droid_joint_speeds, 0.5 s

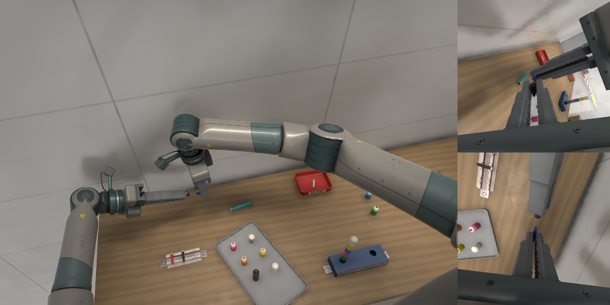R joints 73 -6 -73 62 -115 101 -21, 657 106 123, 0 -7 -100, 100 -9 0, 5. L joints 48 38 -46 67 -57 80 164, 663 175 137, -8 -93 -36, -37 -30 88, 11. Torso joints 733. Base. Camera 108 246 928, 61 -26 -75, -43 -90 -4

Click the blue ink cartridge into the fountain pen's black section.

[0.01, -0.03, 0.00, -0.04, 0.00, -0.01, -0.01, 1.00, 0.00, 0.00, 0.00, 0.00, 0.00, 0.00, 0.00, 1.00, 0.000, 0.000, 0.000, 0.000]
